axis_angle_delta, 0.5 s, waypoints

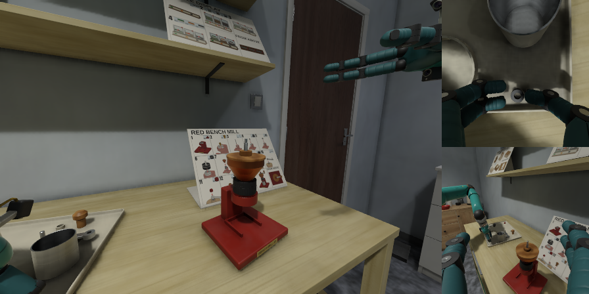R 488 -193 386, 11 99 -7, 99 -10 6, 126, tips 0 -75 146, 12 74 147, -12 74 147. L 335 332 22, 19 14 -97, 22 -97 -10, 22, tips 0 20 129, 12 -19 130, -12 -19 130. Base. Camera 200 9 274, 99 9 -14, 9 -100 0

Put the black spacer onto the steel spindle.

right position: 0.0 0.0 0.0
left position: -0.1 -0.2 -0.7; rotation: -0.99 -0.11 -0.02 0.5; gripper: 2.3; thumb: 0.0 0.1 0.0; index: 0.0 0.0 0.0; middle: 0.0 0.0 0.0
